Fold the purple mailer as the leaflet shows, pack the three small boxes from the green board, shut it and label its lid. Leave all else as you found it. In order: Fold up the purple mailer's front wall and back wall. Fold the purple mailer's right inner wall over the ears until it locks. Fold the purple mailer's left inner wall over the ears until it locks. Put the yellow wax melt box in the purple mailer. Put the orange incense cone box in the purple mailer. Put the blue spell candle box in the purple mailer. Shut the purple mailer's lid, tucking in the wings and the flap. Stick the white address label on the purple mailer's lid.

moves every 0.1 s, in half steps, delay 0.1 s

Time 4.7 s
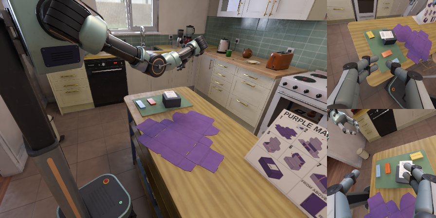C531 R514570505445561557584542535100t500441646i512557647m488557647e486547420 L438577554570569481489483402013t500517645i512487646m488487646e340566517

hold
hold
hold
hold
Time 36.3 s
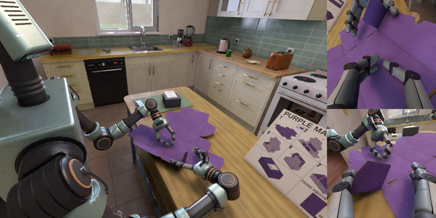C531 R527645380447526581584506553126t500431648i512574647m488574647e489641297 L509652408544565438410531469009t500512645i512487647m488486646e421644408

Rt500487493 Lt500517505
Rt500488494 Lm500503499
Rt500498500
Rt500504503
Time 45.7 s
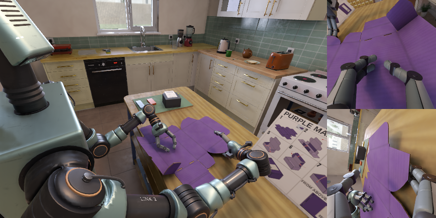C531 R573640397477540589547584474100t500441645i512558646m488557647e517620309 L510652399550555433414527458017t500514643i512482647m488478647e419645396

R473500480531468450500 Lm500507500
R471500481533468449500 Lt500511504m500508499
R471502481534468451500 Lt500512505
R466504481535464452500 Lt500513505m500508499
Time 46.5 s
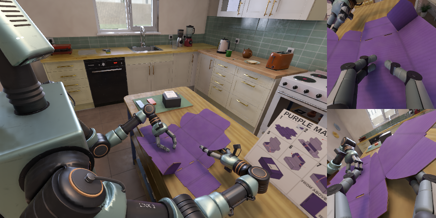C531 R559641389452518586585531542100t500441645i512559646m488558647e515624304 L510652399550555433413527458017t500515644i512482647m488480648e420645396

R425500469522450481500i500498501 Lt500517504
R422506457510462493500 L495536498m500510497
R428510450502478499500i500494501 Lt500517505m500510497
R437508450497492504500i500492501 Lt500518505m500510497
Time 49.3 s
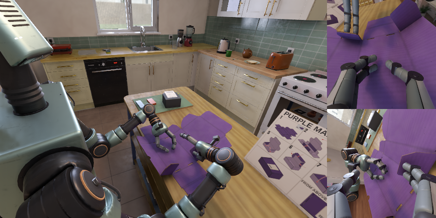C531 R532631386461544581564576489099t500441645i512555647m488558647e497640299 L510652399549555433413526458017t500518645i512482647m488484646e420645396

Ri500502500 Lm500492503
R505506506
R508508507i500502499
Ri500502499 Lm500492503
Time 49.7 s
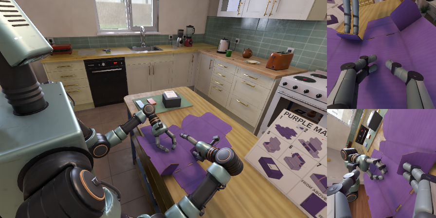C531 R532632387461544581564576490099t500441645i512556647m488558647e496640299 L510652399549555433413526458018t500517645i512482647m488484646e420645396

Ri500502499 Lm500491503
Ri500502500
Ri500502500
R509502496 Lm500496500
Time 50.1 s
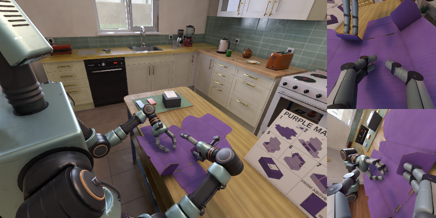C531 R532632387461544581564576490100t500441645i512558646m488558647e497640299 L510652399549555433413526458021t500517645i512482647m488477649e420645396

R533502471500500504500 Lm500503498
R559502447501502506500 Lm500506498
R574506447501504511500
R574512465499504516500i500499500 Lm500504499
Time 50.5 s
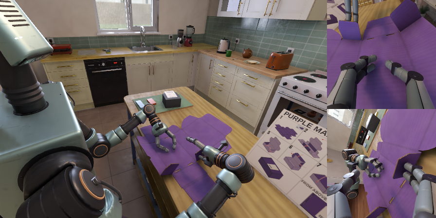C531 R540632379461543581562578489100t500441645i512559646m488558647e501638293 L510652399549555432413525458020t500517645i512482647m488479647e420645396

R570524493499508521500
R562532515498510523500 Lm500504499
R541534534500508522500 Lt500514504m500504499
R523528540499508521500 Lm500504499
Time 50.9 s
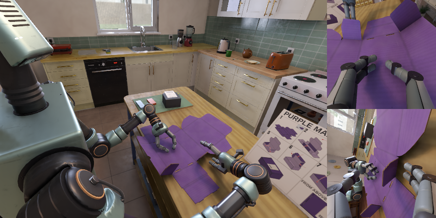C531 R553637378459537583549586486100t500441645i512558646m488558647e509633292 L510652399549555432413525458019t500517645i512482647m488480647e420645396

R508518527 Lm500504499
Lm500504499
Lm500504499
R503502501500500500500
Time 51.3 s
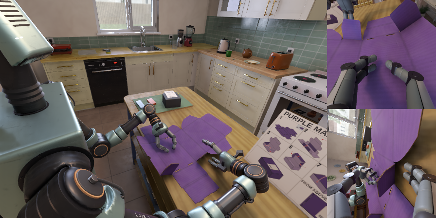C531 R555640382458534584542589485100t500441645i512558646m488558647e510631297 L510652399549555432413525458019t500518645i512482647m488481647e420645396

R504502503 Lm500505499
Lt500513504
R499500507t500495500i500505500m500505500
R492498521502500504500t500486500i500513500m500513500
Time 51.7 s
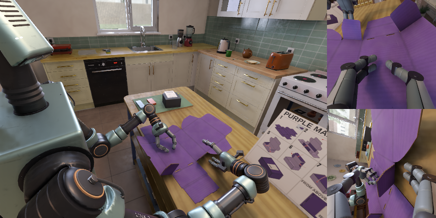C531 R555640382458534584542589485100t500441645i512558646m488558647e510631297 L510652399549555432413525458019t500518645i512482647m488482647e420645396

R486496536505500506500t500482498i500519497m500520497
R481496540507500506500t500479493i500524491m500528489 Lm500505498
R477500535511498504500t500476486i500527486m500538478
R474502524515494499500t500475482i500526484m500544470
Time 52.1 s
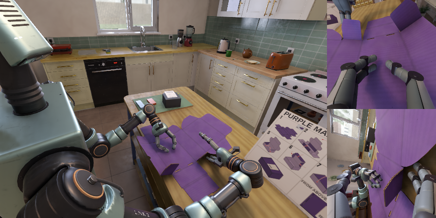C531 R552637388458530586541591489126t500419641i512580642m488572645e509631300 L510652399549555433413526458019t500518645i512482647m488482646e420645396

R473506508522488494500t500482486i500523484m500542468 Lt500513504m500504499
R470510492529482486500t500492492i500517486m500538465
R470514479534476484500i500507494m500534463
R473514471536474483500i500500499m500531464
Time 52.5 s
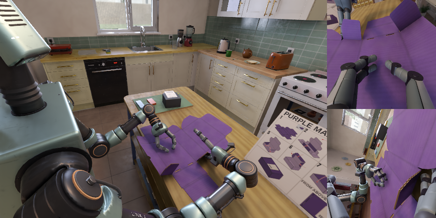C531 R545632388452520585550586508126t500399626i512604627m488595635e507633300 L510652399549555433413526458018t500517644i512482647m488482646e420645396

R476512469533476482500i500498501m500528465
R477510471528478480500m500524468
R475510472524480480500i500501499
R475506476520486482500m500514478 Lm500503500
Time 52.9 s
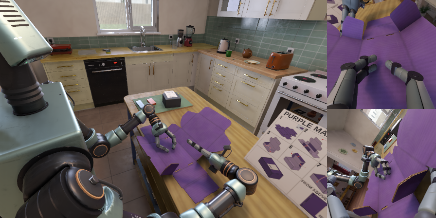C531 R538633381440509579559573536126t500399626i512601630m488611620e505635297 L510652399549555433413526458018t500517645i512482647m488483646e420645396

R474504479517488481500i500502498m500509485 Lt500514504
R476504483515488480500m500497503
R477506484515488480500m500493507 Lt500513504m500502500
R477510484516486477500m500492508 Lm500501500
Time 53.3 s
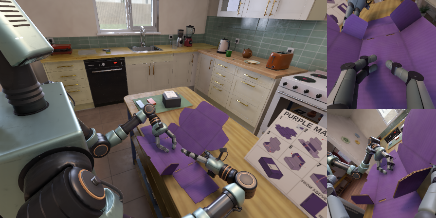C531 R533633376435509575565558549126t500399626i512602629m488611621e504637294 L510652399549555433413526458018t500518645i512482647m488484646e420645396

R478512486516486477500i500502499m500496504
R481516487515484475500m500499500
R482518486514482473500
R483520488514482473500i500497503m500501498 Lm500500501
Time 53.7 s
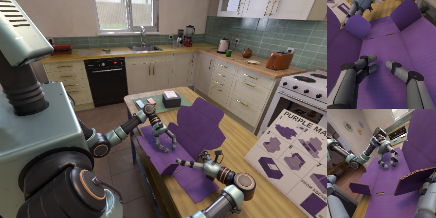C531 R529636372430513570568540561126t500399626i512607625m488603629e502638293 L510652399549555433413526458018t500518645i512482647m488484646e420645396

R483522488516482473500i500495504m500500498 Lm500499500
R485524492515484471500i500494505m500500497 Lt500512504
R487528495516486468500i500493505m500500496
R488532499519492466500i500495504m500501495
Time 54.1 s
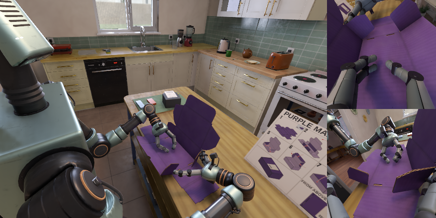C531 R527641369427521565568518571126t500399626i512604627m488602629e502638292 L510652399549555432413526458018t500518645i512482647m488483646e420645396

R490536502521498466500i500496503m500503493 Lm500499501
R489538510523510465500m500504493
R489536514520516468500m500503496
R492524511513512481500m500502498 Lm500498501
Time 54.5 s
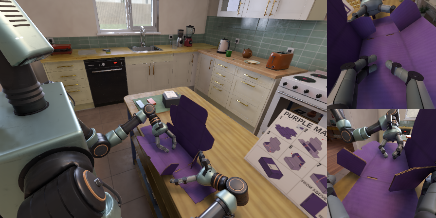C531 R525648370436528572572489568126t500399626i512602629m488602629e497641288 L510652399549555432413526458018t500518645i512482647m488483646e420645396

hold
Rm500502498
Rm500502498
R499502507500502500500i500498501
R493504514502512499500
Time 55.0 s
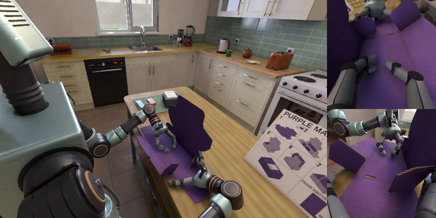C531 R524650371440528575574482565126t500399626i512602629m488601631e493643285 L510652399549555433413526458018t500517645i512482647m488483646e420645396

R486506522504522500500i500499501m500502498
R483506526505528502500 Lm500497502
R485504525504526503500
R491502518501516502500i500499501m500505495
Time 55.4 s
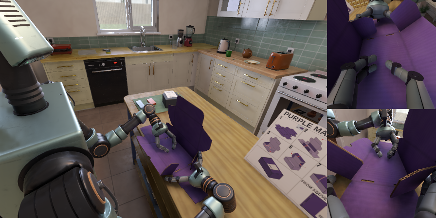C531 R523650374452526584582480554126t500399626i512602629m488600631e486646281 L510652399549555433413526458018t500517645i512482647m488483646e420645396

R496502511m500505494
Rm500505494
Rt500498499i500497502m500505493
R501500506499500503500t500499500i500498501m500495501 Lm500496502
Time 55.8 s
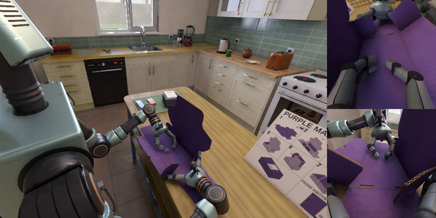C531 R522650375458525587586480547126t500399626i512604628m488602629e482647280 L510652399549555433413526458018t500517645i512482647m488483646e420645396

R503494507494498510500i500499501m500486507
R506486508488498517500m500486508
R509484509485498520500m500489507
R511484510486498522500t500505504i500495504m500501500 Lm500495502
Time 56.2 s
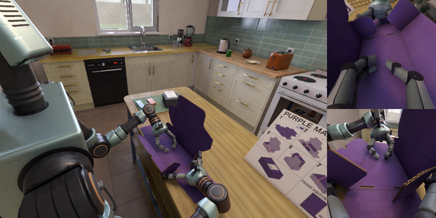C531 R522649376456525586587487548126t500397625i512603628m488593634e484647281 L510652399549555433413526458018t500517645i512482647m488483646e420645396

R511486510486498522500i500494505
R511490508488498521500
R508494507
R505496506496500506500
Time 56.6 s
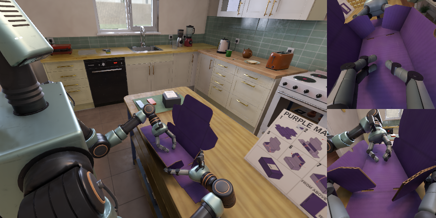C531 R524646376451526584587503550126t500399626i512602629m488595634e488646284 L510652399549555433413526458018t500517645i512482647m488483647e420645396

Ri500496503m500498501 Lt500514505
hold
R503500505t500508508i500494506m500493506
Rt500510510i500488509m500487509 Lt500515504m500495501
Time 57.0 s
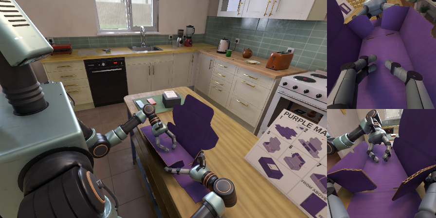C531 R524646376451526583587505550126t500399627i512601629m488594634e489645284 L510652399549555433413526458017t500516645i512482647m488482647e420645396

Ri500488510
Lt500516504m500496501
Rt501506505i501495504
Rt501505504i501496503
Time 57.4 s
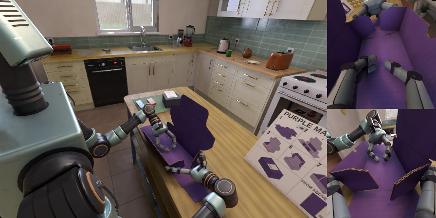C531 R525646375451526583587505550126t500404632i512595635m488588639e489645284 L510652399549556433413526458017t500516644i512482647m488481646e420645396

Rt501505503i501496502 Lt500517505
hold
Lm500497502
Lt500518504
Lm500498502
Lt500518504
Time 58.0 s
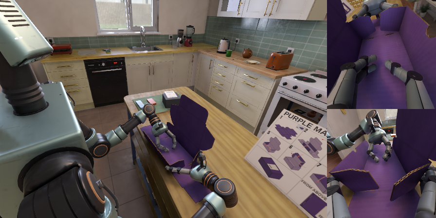C531 R525646376451526583587505550126t500405633i512593636m488588639e489645284 L510652399549556433413526458018t500517644i512482647m488482647e420645396

hold
Ri500496503
R501500506i500494504
R504498503i500493505 Lt500518505
R504498500497500504500i500493505
R504498498i500493505 Lt500518504m500496501
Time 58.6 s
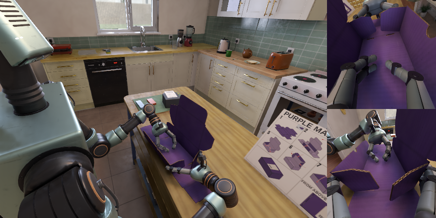C531 R525646375451526583587505550126t500405633i512591638m488587640e489645284 L510652399549555433413526458018t500517644i512482647m488483647e420645396

hold
hold
hold
R502500504i500494503m500493504 Lt500518505m500496502
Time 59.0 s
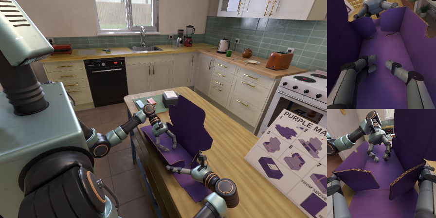C531 R525645375451526583587506550126t500406634i512589639m488585641e490645283 L510652399549555433413526458018t500517644i512482647m488482646e420645396

Rt500506504i500487506m500486507
Rt500506505i500488506
Ri500492504
Ri500497502
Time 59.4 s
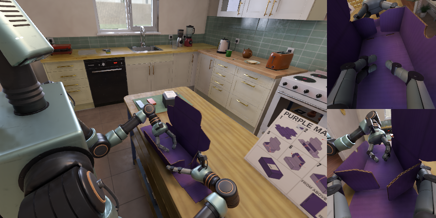C531 R526645375451526583587506549126t500408635i512581643m488581643e490645283 L510652399549555433413526458018t500517644i512482647m488482646e420645396

Ri500497501m500491504 Lm500495502
Ri500495502
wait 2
R501502506
R502502508
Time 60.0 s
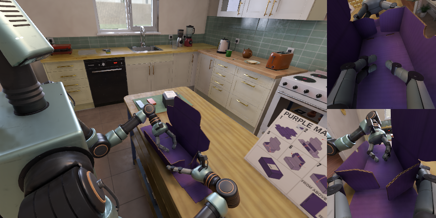C531 R526645375450526583586506550126t500408636i512580644m488581644e490645283 L510652399549556433413526458018t500517644i512482647m488482646e420645396

R502502510
R503502512
hold
hold
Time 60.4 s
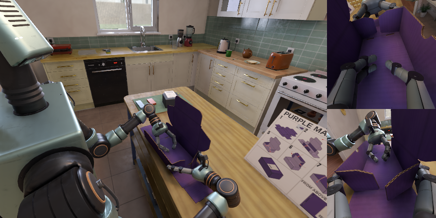C531 R526645375450526583586507550126t500408636i512579644m488579644e491644284 L510652399549556433413526458018t500517644i512482647m488482646e420645396

Lt500518506
hold
Rt500505503i500496502
Rt500512507i500494502 Lt500519505
Ri500492503
Rt500510506m500492503
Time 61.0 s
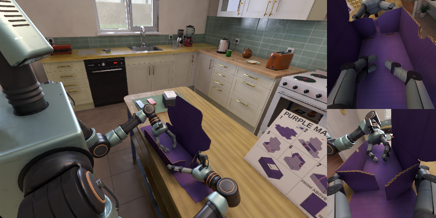C531 R526645375450526583586507550126t500411637i512577645m488578645e491644284 L510652399549556433413526458017t500516645i512482647m488482647e420645396

Rt500507504m500492503
Rm500492503
Lt500520505
hold
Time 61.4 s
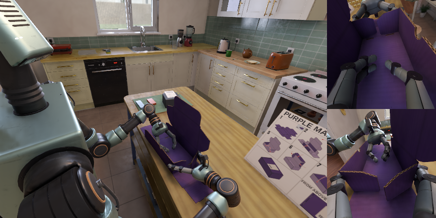C531 R526645375450526583586507550126t500413639i512575645m488577645e491644284 L510652399549556433413526458018t500516645i512482647m488482647e420645396

hold
Lt500520504
Lm500497502
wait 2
R499502507 L497522499t500524504i500496500m500492502
R501504506 L495506503504502505500t500533502i500489500m500482501
L485486520511510504500t500534501m500481500
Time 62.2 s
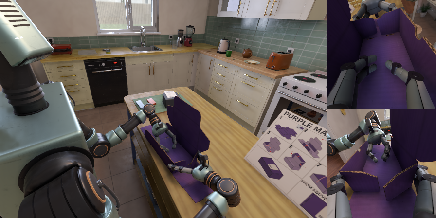C531 R527645375450526583586507550126t500414639i512575646m488576645e491644284 L510652399549556433413526458019t500518645i512481647m488482647e420645396

R501502502500502500500t500507504i500498501m500496502 L471472542518518500500t500531500m500493499
Ri500496502m500495502 L458472569511518495500m500501499
Rt500504502i500497501 L448474587497514488500t500488498i500507498m500512497
L446484592482508491500t500464494i500518494m500521494
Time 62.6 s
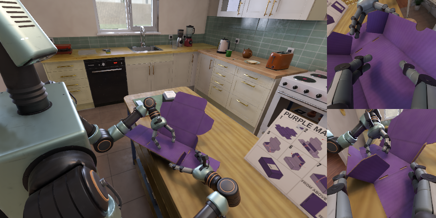C531 R527646376450526583587507549126t500418642i512572647m488571648e491645284 L505647408543561433410528468065t500552646i512471647m488468647e420643405

L455492586475500499500t500493500i500498500m500500499
L465498576472492507500t500498501m500493502
L474500566473486513500t500502502
L476502562475484517500
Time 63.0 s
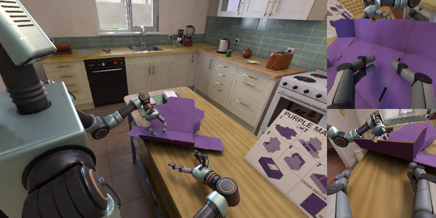C531 R527646376451526583587507549126t500420643i512570648m488568649e490645284 L496645426543549424410525465042t500534645i512475646m488475645e410638424

L479502563475486518500
L489502561476488516500
L506502559480488514500
L537502551488492508500
